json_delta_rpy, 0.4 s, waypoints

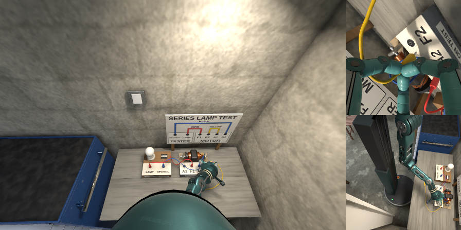R 444 -211 109, 61 -15 -78, -20 92 -33, 2, tips 0 -10 137, 5 3 134, -10 6 136. Base. Camera 109 1 955, 67 1 -74, 1 -100 0

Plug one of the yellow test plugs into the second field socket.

{"arm": {"position": {"x": 2.1, "y": 1.4, "z": -4.8}, "rotation": {"roll": -0.2, "pitch": -0.4, "yaw": 0.4}, "grip": 0.00, "thumb": {"thumb_x": 0.0, "thumb_y": 5.0, "thumb_z": -3.0}, "index": {"index_x": -3.0, "index_y": -2.0, "index_z": -2.0}, "middle": {"middle_x": 6.0, "middle_y": -4.0, "middle_z": -4.0}}}
